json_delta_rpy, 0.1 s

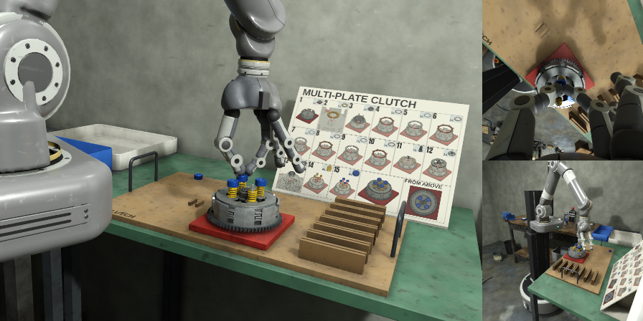R 506 62 133, -1 0 -100, 95 -31 -1, 0, tips 0 -12 176, 30 95 175, 0 10 178, -30 108 170. Camera -69 -545 360, 66 71 -25, 74 -66 7

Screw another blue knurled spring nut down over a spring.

{"arm": {"position": {"x": -0.4, "y": -0.5, "z": 0.4}, "rotation": {"roll": 0.0, "pitch": -0.1, "yaw": -11.7}}}
